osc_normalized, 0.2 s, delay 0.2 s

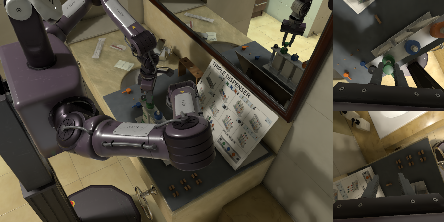R 439 -273 229, 24 -20 -95, -90 31 -29, 46. L 417 77 216, 0 0 -100, -62 -78 0, 24. Base. Camera 31 -716 1080, 35 58 -73, 87 -50 1

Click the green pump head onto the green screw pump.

[-0.002, 0.000, 0.001, 0.000, 0.000, 0.000, 0.17, 0.002, -0.003, -0.030, 0.000, 0.000, 0.000, 1.00, 0.000, 0.000, 0.000]
